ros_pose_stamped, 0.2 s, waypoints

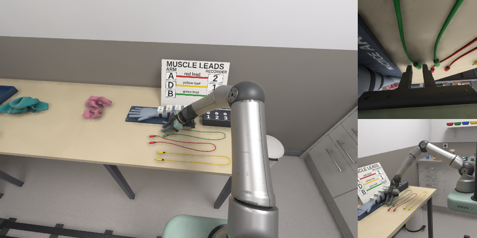R 573 299 20, -9 74 -67, -99 -12 0, 22. Base. Head 6 47. Camera 12 158 717, 68 7 -73, 10 -99 0
pose: {position: {x: 0.5731, y: 0.2994, z: 0.0203}, orientation: {x: -0.683, y: 0.606, z: 0.304, w: 0.271}}
gripper: {position: 0.0223}
base: {forward: 0.0000, left: 0.0000, turn_left: 0.000}
head: {pan: 0.102, tilt: 0.821}

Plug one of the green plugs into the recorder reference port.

pose: {position: {x: 0.5724, y: 0.3004, z: 0.0179}, orientation: {x: -0.683, y: 0.606, z: 0.304, w: 0.272}}
base: {forward: 0.0000, left: 0.0002, turn_left: 0.000}
